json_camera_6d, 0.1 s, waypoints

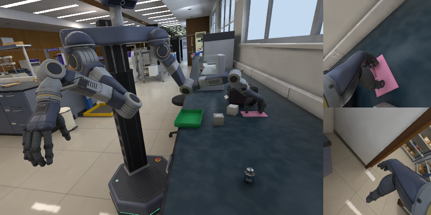R -307 120 463, 10 93 35, 9 34 -93, 96, tips 15 -12 123, 21 106 124, 4 106 125, -13 107 122, -28 104 102. L 537 22 911, 10 93 35, -97 2 23, 56, tips 15 -11 124, 21 -82 126, 4 -82 125, -12 -83 122, -27 -85 109. Camera 417, -10 -93 -36
{"right": {"position": [-0.307, 0.120, 0.463], "rotation": [0.991, -0.120, 0.050, 0.089, 0.345, -0.935], "gripper": 0.096, "thumb": [0.015, -0.012, 0.123], "index": [0.021, 0.106, 0.124], "middle": [0.004, 0.106, 0.125], "ring": [-0.013, 0.107, 0.122], "little": [-0.028, 0.104, 0.102]}, "left": {"position": [0.537, 0.022, 0.911], "rotation": [-0.205, 0.365, -0.908, -0.974, 0.016, 0.226], "gripper": 0.056, "thumb": [0.015, -0.011, 0.124], "index": [0.021, -0.082, 0.126], "middle": [0.004, -0.082, 0.125], "ring": [-0.012, -0.083, 0.122], "little": [-0.027, -0.085, 0.109]}}

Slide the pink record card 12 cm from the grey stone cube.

{"right": {"position": [-0.307, 0.120, 0.464], "rotation": [0.991, -0.126, 0.054, 0.094, 0.342, -0.935], "gripper": 0.096, "thumb": [0.015, -0.012, 0.123], "index": [0.021, 0.106, 0.124], "middle": [0.004, 0.106, 0.125], "ring": [-0.013, 0.107, 0.122], "little": [-0.028, 0.104, 0.102]}, "left": {"position": [0.538, 0.026, 0.912], "rotation": [-0.204, 0.366, -0.908, -0.974, 0.018, 0.226], "gripper": 0.056, "thumb": [0.015, -0.011, 0.124], "index": [0.021, -0.082, 0.126], "middle": [0.004, -0.082, 0.125], "ring": [-0.012, -0.083, 0.122], "little": [-0.027, -0.085, 0.109]}}
